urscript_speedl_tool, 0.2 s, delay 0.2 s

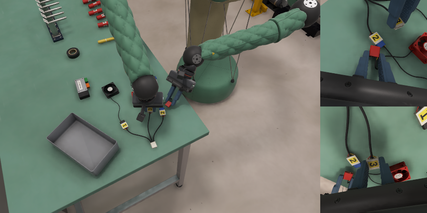R -65 824 527, 1 98 21, -100 0 2, 23. L 22 841 577, -45 71 -54, -77 0 64, 20. Camera 1720, -2 84 55, 100 3 0

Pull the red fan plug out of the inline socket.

speedl(in_tool([-0.002, 0.068, 0.031, -0.15, 0.00, -0.81]), a=5) # right
rq_move(255) # right
speedl(in_tool([-0.020, 0.017, 0.001, 0.00, -0.19, 0.00]), a=5) # left
rq_move(255) # left
